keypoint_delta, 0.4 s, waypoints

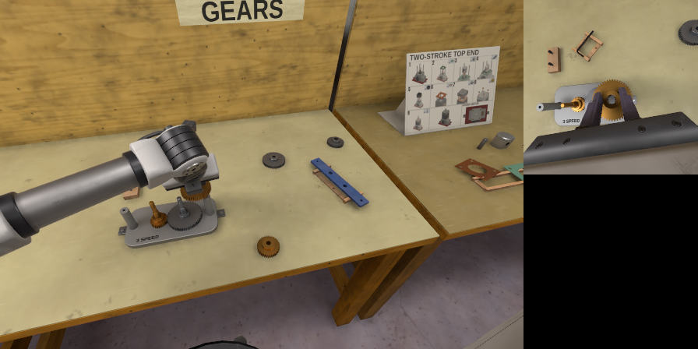R -165 423 424, -18 83 52, 94 -1 33, 30. Base. Camera 555, 0 68 73, 100 0 0

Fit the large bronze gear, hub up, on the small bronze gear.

R406504476503498495442499482 B500500500
